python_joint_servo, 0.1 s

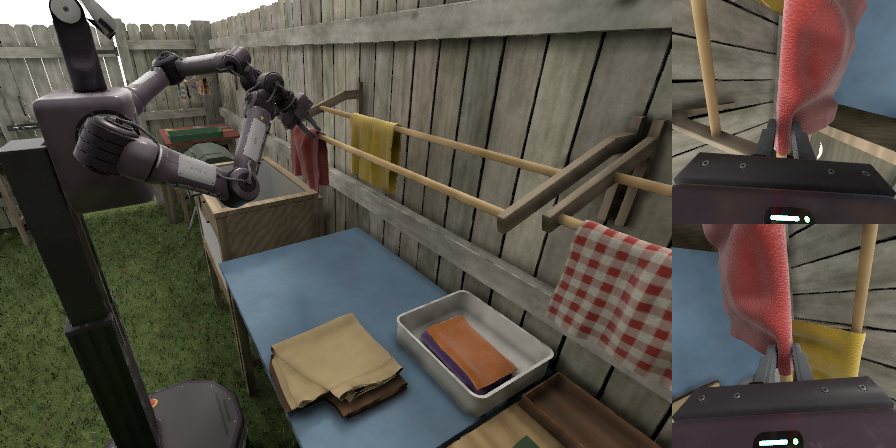R joints 57 -4 -39 87 29 -103 -80, 652 5 565, 67 0 -74, 74 -1 67, 21. L joints 122 41 -106 95 -68 -10 53, 654 193 567, 67 0 -74, -74 0 -67, 21. Torso joints 936. Base. Camera 141 -1091 811, 43 79 -44, 88 -48 -1
right.servo_j([0.995, -0.074, -0.680, 1.522, 0.511, -1.794, -1.388])
right.gripper.move(0.021)
left.servo_j([2.125, 0.721, -1.846, 1.656, -1.185, -0.166, 0.921])
left.gripper.move(0.021)
torso.move(0.936)
base.move(0.000, 0.000, 0.000)

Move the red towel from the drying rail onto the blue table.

right.servo_j([0.998, -0.075, -0.681, 1.521, 0.510, -1.797, -1.387])
right.gripper.move(0.018)
left.servo_j([2.125, 0.724, -1.846, 1.659, -1.184, -0.169, 0.921])
left.gripper.move(0.018)
